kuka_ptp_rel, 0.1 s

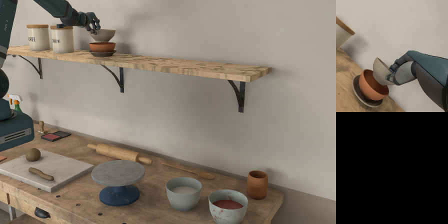R joints -15 15 102 -19 0, 714 193 1534, 67 18 -72, 69 19 69, 1, tips 15 40 124, 20 57 125, 4 56 126. Torso joints 937. Camera -507 -1027 1637, 80 53 -28, 55 -83 0

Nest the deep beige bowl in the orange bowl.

PTP_REL {A1 -0.07, A2 0.04, A3 0.34, A4 -0.28, A5 -0.35}
GRIP(0.0)
